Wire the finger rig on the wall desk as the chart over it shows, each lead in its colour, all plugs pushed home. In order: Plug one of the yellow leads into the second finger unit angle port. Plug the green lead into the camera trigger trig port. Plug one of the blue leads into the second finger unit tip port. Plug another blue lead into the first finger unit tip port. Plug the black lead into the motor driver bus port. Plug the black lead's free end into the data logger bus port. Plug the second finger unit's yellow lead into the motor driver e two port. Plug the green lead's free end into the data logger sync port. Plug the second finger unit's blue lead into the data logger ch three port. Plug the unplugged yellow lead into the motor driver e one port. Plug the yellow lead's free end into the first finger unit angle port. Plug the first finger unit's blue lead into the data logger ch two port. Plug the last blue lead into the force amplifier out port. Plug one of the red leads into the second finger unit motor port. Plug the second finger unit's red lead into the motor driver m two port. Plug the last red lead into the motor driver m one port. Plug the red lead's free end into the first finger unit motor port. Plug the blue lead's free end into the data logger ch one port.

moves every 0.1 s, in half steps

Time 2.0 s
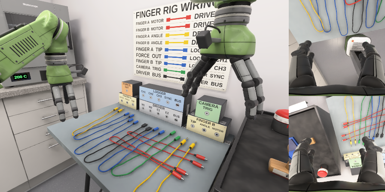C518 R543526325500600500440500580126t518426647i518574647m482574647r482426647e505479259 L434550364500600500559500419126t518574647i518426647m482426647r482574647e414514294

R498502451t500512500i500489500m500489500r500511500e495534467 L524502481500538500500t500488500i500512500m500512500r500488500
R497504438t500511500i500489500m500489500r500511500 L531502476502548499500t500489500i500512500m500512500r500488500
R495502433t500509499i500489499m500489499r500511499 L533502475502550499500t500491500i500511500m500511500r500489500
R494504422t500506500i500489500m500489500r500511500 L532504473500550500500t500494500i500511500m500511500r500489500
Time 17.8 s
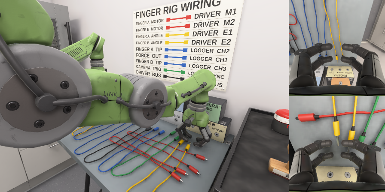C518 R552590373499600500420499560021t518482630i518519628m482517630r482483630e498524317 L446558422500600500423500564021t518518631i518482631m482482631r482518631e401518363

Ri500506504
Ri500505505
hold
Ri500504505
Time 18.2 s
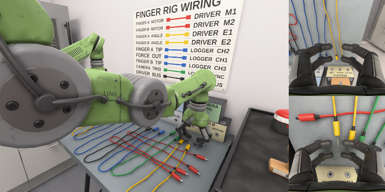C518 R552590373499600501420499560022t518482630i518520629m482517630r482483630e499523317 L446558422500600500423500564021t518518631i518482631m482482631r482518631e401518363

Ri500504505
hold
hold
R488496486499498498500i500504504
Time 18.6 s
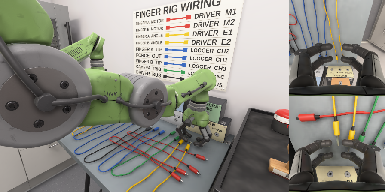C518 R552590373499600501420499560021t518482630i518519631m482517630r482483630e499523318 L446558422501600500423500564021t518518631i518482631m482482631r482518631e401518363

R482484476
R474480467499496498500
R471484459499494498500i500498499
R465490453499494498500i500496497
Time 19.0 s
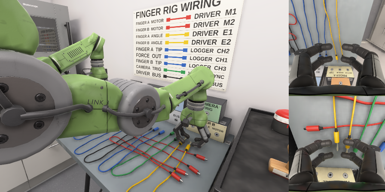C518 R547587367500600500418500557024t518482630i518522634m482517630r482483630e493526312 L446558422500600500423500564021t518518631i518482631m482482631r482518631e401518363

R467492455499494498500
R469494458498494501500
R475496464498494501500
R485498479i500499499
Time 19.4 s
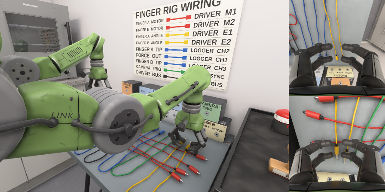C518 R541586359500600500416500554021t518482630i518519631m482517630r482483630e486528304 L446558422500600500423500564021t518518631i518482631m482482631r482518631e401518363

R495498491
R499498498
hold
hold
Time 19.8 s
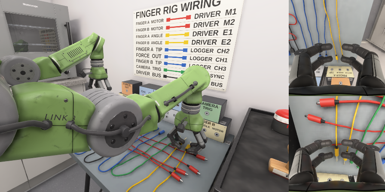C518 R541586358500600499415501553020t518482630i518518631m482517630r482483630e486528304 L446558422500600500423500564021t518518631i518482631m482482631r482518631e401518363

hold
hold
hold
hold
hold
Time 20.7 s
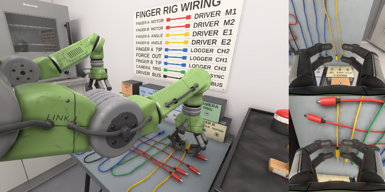C518 R542588358500600499415500553020t518482630i518518631m482517630r482483630e486529304 L446558422500600500423500564021t518518631i518482631m482482631r482518631e401518363

R503530497
R506522495
R511510491
R509502492
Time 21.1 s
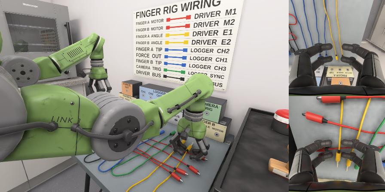C518 R543591357499600500415499553020t518482630i518518631m482518630r482483630e487530304 L446558422500600500423500564021t518518631i518482631m482482631r482518631e401518363

R503502495
hold
hold
hold
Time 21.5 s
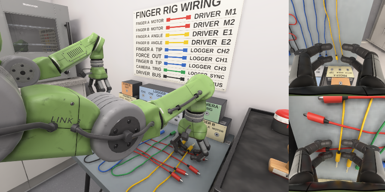C518 R544592356499600500415499553020t518482630i518518631m482518630r482483630e487530304 L446558422500600500423500564021t518518631i518482631m482482631r482518631e401518363

R497502500499506498500
R496504501500512497500t500502500i500497500m500498500r500503500
R496504501500512497500t500505500i500495500m500495500r500505500
Ri500495500
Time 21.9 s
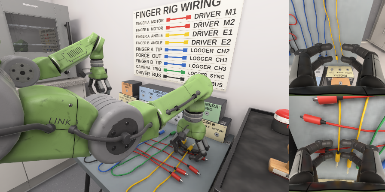C518 R543592357501600500419500559014t518485630i518515630m482516630r482486630e487531303 L446558422501600500423500564021t518518631i518482631m482482631r482518631e401518363

Ri500495500m500496500r500505500
Rt500503500i500495500m500495500r500505500
Ri500496500m500500501r500500501
Rt500503500i500496500r500499500
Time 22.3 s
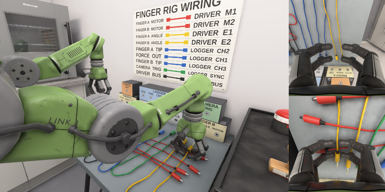C518 R543592357501600501419500559006t518489630i518510630m482514631r482488631e487531303 L446558422500600500423500564021t518518631i518482631m482482631r482518631e401518363

R497504497498500501500t500503500i500495500m500501500
Rt500504500
Rt500504500i500495500
Rt500504500i500495500 L499498498
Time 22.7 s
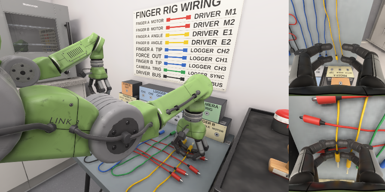C518 R543592357500600500419500559000t518492631i518507631m482515631r482487631e487531303 L446558422500600500423500564021t518518631i518482631m482482631r482518631e401518363

Rt500504500
Rt500503497i500494496m500494497r500506497
Rt500510493i500484489m500484491r500516491
Rt500516487i500475480m500475483r500525483
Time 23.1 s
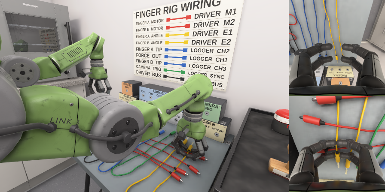C518 R543592357500600500419500559000t518493630i518506630m482513629r482489629e487531304 L446558422500600500423500564021t518518631i518482631m482482631r482518631e401518363

Rt500517487i500474479m500475483r500525482
R500502497
hold
hold
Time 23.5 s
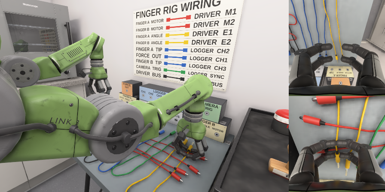C518 R543592357500600500419500559000t518493630i518505629m482512628r482490629e487531303 L446558422501600500423500564021t518518631i518482631m482482631r482518631e401518363

hold
R502484496
R505466493
R512458490t500517487
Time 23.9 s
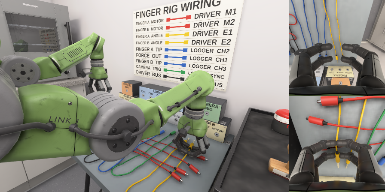C518 R544588356500600500419500559000t518493630i518505630m482512628r482490629e487530303 L446558422500600500423500564021t518518631i518482631m482482631r482518631e401518363

R515464487m500476484
R511476491
R503490495
hold
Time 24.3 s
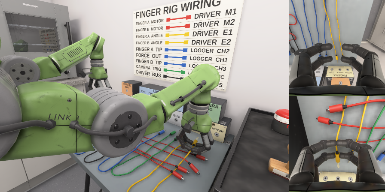C518 R546584355500600500419500559000t518494630i518505630m482512628r482490629e488528303 L446558422500600500423500564021t518518631i518482631m482482631r482518631e401518363

hold
hold
hold
R504492520500506500500
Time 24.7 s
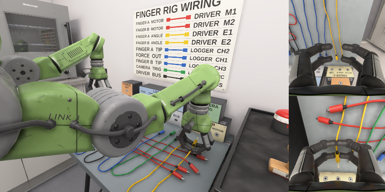C518 R546584355500600500419500559000t518494630i518505630m482512628r482490629e488528303 L446558422500600500423500564021t518518631i518482631m482482631r482518631e401518363

R511490541500510500500
R525496557500512500500
R535508560500510500500
R538512554
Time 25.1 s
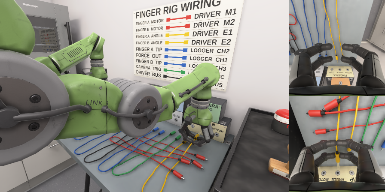C518 R552585366500600499424500565000t518494630i518505630m482512628r482490629e495525312 L446558422500600500423500564021t518518631i518482631m482482631r482518631e401518363

R532512541
R517508523
hold
hold
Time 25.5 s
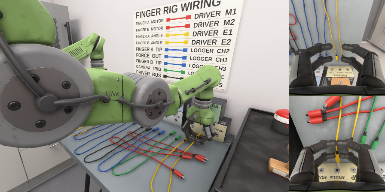C518 R555586371500600499424500565000t518494630i518505629m482512628r482490629e500523317 L446558422500600500423500564021t518518631i518482631m482482631r482518631e401518363

hold
R500498497502500499500t500516488r500525482
hold
R503498500
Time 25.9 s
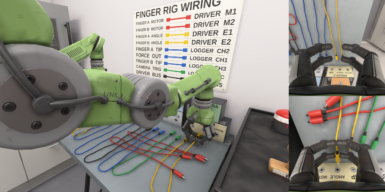C518 R555586370500600500424500565000t518494629i518505629m482512628r482490629e499523316 L446558422500600500423500564021t518518631i518482631m482482631r482518631e401518363

R504496502
R507496502
R510496502503500500500
R510500505
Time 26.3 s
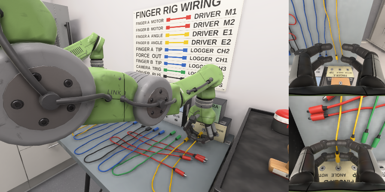C518 R557586371500600501424500565000t518494629i518505629m482512628r482490629e501522317 L446558422500600500423500564021t518518631i518482631m482482631r482518631e401518363

R506502508
R505500509
R505498509
R506496508
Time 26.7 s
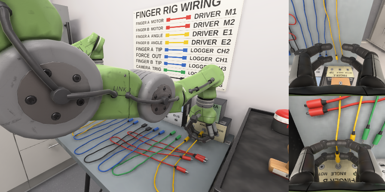C518 R558586373500600501424499565000t518494629i518505629m482512628r482490629e502521319 L446558422500600500423500564021t518518631i518482631m482482631r482518631e401518363

R506496508
R505496509
R505496509m500475484
R508496512
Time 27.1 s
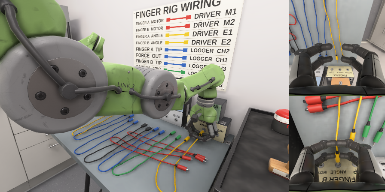C518 R559586375500600501424499565000t518494629i518505629m482512629r482490629e504520320 L446558422501600500424500564021t518518631i518482631m482482631r482518631e401518363

R509496513
R509496513
R509494511i500475480
R510492512
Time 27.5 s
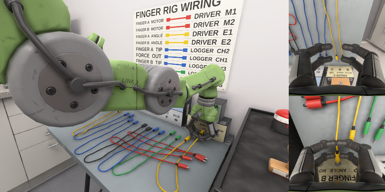C518 R560586376500600501424499565000t518494629i518505629m482512629r482490629e505519322 L446558422501600500424500564021t518518631i518482631m482482631r482518631e401518363

R512490514
R514492517
R514492517m500475483
R513490515
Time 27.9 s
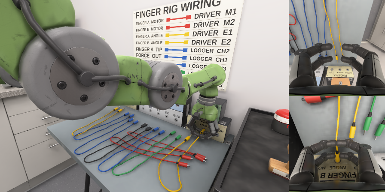C518 R562586378500600501424499565000t518494629i518505629m482512629r482490629e507517324 L446558422500600500423500564021t518518631i518482631m482482631r482518631e401518363

R510490512
hold
hold
hold
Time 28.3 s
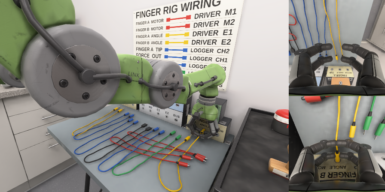C518 R562586378500600501424499565000t518494629i518505629m482512629r482490629e508517325 L446558422501600500424500564021t518518631i518482631m482482631r482518631e401518363

hold
R504490505
R499490498t500516488i500476480
R499490498t500510492i500483487m500482489r500518488
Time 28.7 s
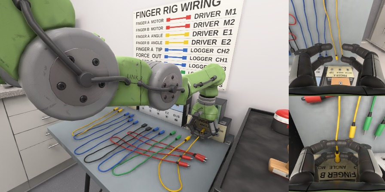C518 R562586378500600501424499565000t518494629i518505629m482512629r482490630e507517324 L447558422500600500423500564021t518518631i518482631m482482631r482518631e401518363

Rt500498499i500499497m500495497r500504497
Rt500489501i500512501m500505501r500494501
Rt500488501i500514501m500507501r500492500
Rt500488501i500514501m500507501r500492500
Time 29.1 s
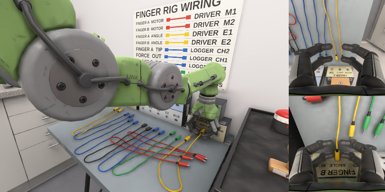C518 R562585379500600501424499565015t518484630i518515630m482516630r482484630e507517324 L446558422501600500423500564021t518518631i518482631m482482631r482518631e401518363

Rt500496501i500507501m500504501r500495501
Ri500502500m500501500r500499500
Rt500502500i500499500r500501500
hold
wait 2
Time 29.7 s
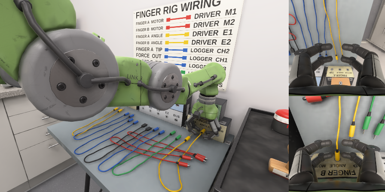C518 R562585378500600501424499565021t518482631i518519631m482519630r482482630e507517324 L446558422500600500423500564021t518518631i518482631m482482631r482518631e401518363

R495482494498500501500
R489464491
R470460489
R446470489500502500500
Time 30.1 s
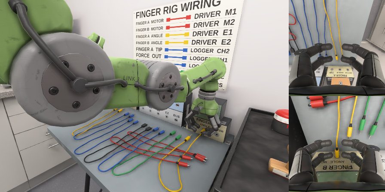C518 R560580377500600501424499565020t518482631i518518631m482519630r482482630e505517322 L447558422500600500423500564021t518518631i518482631m482482631r482518631e401518363

R416486490497506500500
R396498492497506500500
R394510493498506501500
R413522493498504501500
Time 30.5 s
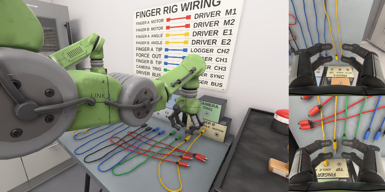C518 R541578375501600500426500568020t518482631i518518631m482519630r482482630e492524316 L446558422500600500423500564021t518518631i518482631m482482631r482518631e401518363

R448536494e471520485
R479542497e490512495
R497530500
hold
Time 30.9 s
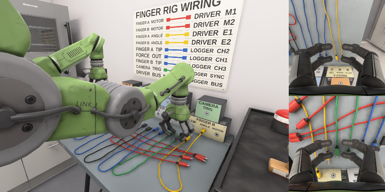C518 R535586375500600499427501568020t518482631i518518631m482519630r482482630e488527314 L446558422500600500423500564021t518518631i518482631m482482631r482518631e401518363

hold
hold
hold
hold
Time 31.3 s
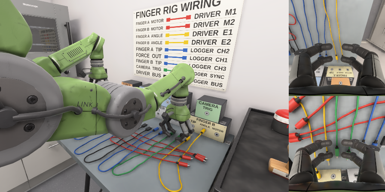C518 R535586375500600499427500568020t518482631i518518631m482519630r482482630e488527314 L446558422501600500423500564021t518518631i518482631m482482631r482518631e401518363

R497504497502506499500
R496514495503510500500
R493528495
R496534495
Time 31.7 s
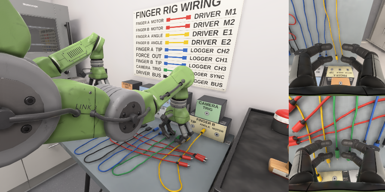C518 R534589375500600501430500572020t518482631i518518631m482519630r482482630e487529313 L446558422500600500423500564021t518518631i518482631m482482631r482518631e401518363

R499524498
hold
R499502498
Rt500502500i500497500m500498500r500503500
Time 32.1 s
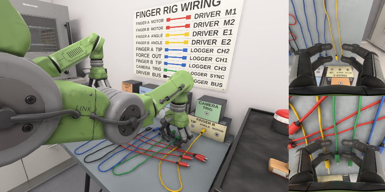C518 R534591375500600501430499572020t518482631i518518631m482518630r482482630e487530313 L446558422501600500423500564021t518518631i518482631m482482631r482518631e401518363

Rt500504500i500495500m500496500r500505500
hold
Rt500504500i500495500m500496501r500505500
Rt500503500i500495500m500496501r500505500
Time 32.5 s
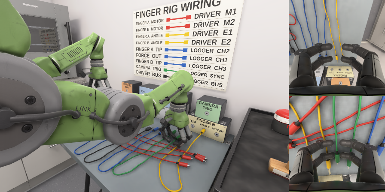C518 R534591375500600501430499571012t518486631i518514631m482515630r482487630e487530313 L446558422500600500423500564021t518518631i518482631m482482631r482518631e401518363

Rt500503500i500495500m500496500r500505500
Rt500504500i500495500m500499500r500499500
Rt500504500i500495500r500499500
Rt500504500i500495500
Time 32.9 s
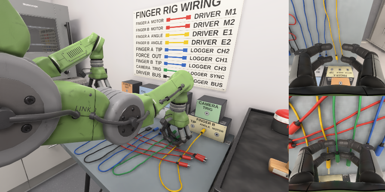C518 R534591375500600501430499571002t518490631i518508631m482514631r482487631e487530313 L446558422501600500423500564021t518518631i518482631m482482631r482518631e401518363

Rt500504500i500495500
Rt500505500i500494500
Rt500505499i500494499
Rt500504496i500493495m500494497r500506497
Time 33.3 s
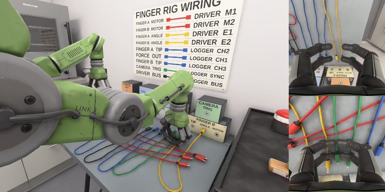C518 R534591375500600501430499571000t518492632i518506633m482514631r482487631e487530313 L446558422501600500423500564021t518518631i518482631m482482631r482518631e401518363

Rt500511491i500483487m500483490r500517490
Rt500517486i500475478m500475483r500525482
Rt500519485i500473477m500475482r500526481
hold
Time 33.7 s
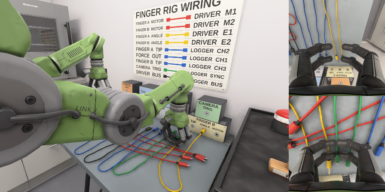C518 R534591375500600501430499571000t518492631i518505631m482511629r482489630e487530313 L446558422500600500423500564021t518518631i518482631m482482631r482518631e401518363

hold
hold
hold
hold
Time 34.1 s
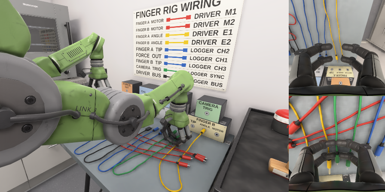C518 R534591375500600501430499571000t518492631i518505631m482512629r482490629e487530313 L446558422500600500423500564021t518518631i518482631m482482631r482518631e401518363

R497500497
R497480497
R502456496498500501500
R515434490498498501500t500517487i500475480m500477484r500523484
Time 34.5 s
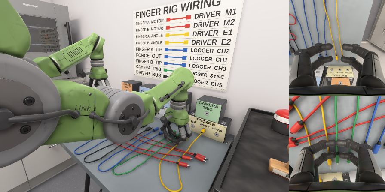C518 R534588375500600501430499571000t518492631i518505631m482512629r482490629e487529313 L446558422500600500423500564021t518518631i518482631m482482631r482518631e401518363

R530426480497496500500t500515489i500479484m500480488r500519487
R551418464497492500500t500516488i500476482m500478486r500522486
R569414457499490498500t500518486i500474479m500476483r500524483
R574428473500490500500t500519485i500473477m500475482r500525481
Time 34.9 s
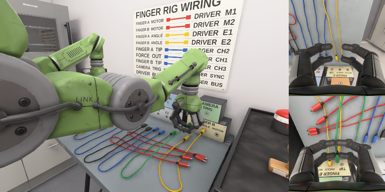C518 R542574370500600500427500569000t518492631i518505631m482512630r482490630e492521312 L446558422501600500423500564021t518518631i518482631m482482631r482518631e401518363

R568450497498492501500
R555476521497496500500t500517486i500475479m500477483r500524483
R543492532t500515489i500478484m500480488r500520487
R521500524t500516487i500476481m500478485r500522484
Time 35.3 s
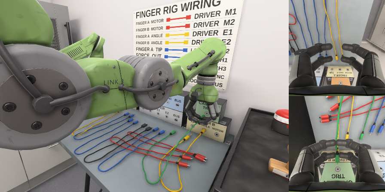C518 R556565371499600499424500565000t518492631i518505631m482512630r482490630e501514318 L447558422500600500423500564021t518518631i518482631m482482631r482518631e401518363

Rt500518486i500474479m500476483r500524483
hold
Rt500514490i500479485m500481488r500519488
Rt500510493i500484490m500487493r500513493
